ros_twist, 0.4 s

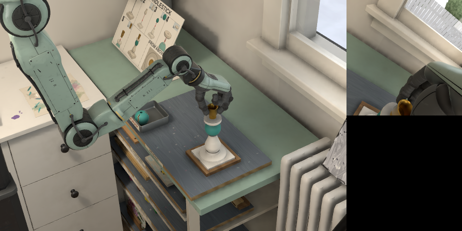R 597 -22 232, 0 0 -100, 100 -10 0, 22, tips 20 35 148, 31 76 150, 8 76 150, -13 50 69. Camera -182 -1265 1356, 36 70 -62, 87 -49 -5

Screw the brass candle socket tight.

twist: {linear: {x: -0.002, y: 0.000, z: 0.000}, angular: {x: 0.01, y: -0.01, z: -1.29}}
gripper: {position: 0.007}
thumb: {thumb_x: 0.000, thumb_y: 0.000, thumb_z: 0.000}
index: {index_x: 0.000, index_y: 0.000, index_z: 0.000}
middle: {middle_x: 0.000, middle_y: 0.000, middle_z: 0.000}
ring: {ring_x: 0.000, ring_y: 0.005, ring_z: -0.001}
